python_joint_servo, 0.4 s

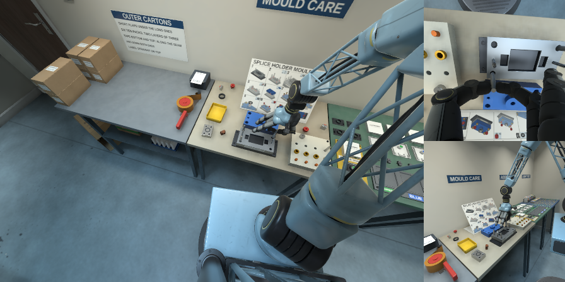R joints 27 23 22 131 -12 27 -77, 538 -52 75, 2 5 -100, 16 99 5, 5, tips 0 -17 157, 30 109 170, 0 11 159, -30 99 175. Torso joints 504. Base. Camera 7 213 788, 51 7 -86, 14 -99 0
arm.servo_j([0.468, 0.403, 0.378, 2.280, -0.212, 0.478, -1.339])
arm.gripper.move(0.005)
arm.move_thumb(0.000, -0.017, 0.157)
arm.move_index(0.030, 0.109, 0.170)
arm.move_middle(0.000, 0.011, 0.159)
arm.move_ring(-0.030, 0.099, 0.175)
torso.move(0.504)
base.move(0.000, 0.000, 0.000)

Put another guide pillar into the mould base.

arm.servo_j([0.464, 0.436, 0.369, 2.281, -0.221, 0.448, -1.336])
arm.gripper.move(0.000)
arm.move_thumb(0.000, -0.001, 0.147)
arm.move_middle(0.000, -0.015, 0.141)
